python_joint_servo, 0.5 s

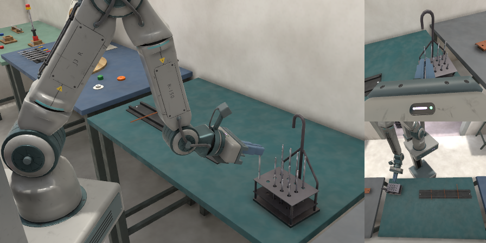R joints 69 30 4 141 -14 -55 0, 317 -447 975, 56 -71 -42, -79 -62 0, 3. Torso joints 547. Base. Camera -561 -548 1522, 84 28 -46, 28 -96 -7
arm.servo_j([1.198, 0.520, 0.067, 2.454, -0.239, -0.963, 0.006])
arm.gripper.move(0.003)
torso.move(0.547)
base.move(0.000, 0.000, 0.000)

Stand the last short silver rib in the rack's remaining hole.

arm.servo_j([1.204, 0.545, 0.063, 2.391, -0.257, -0.926, 0.019])
arm.gripper.move(0.005)
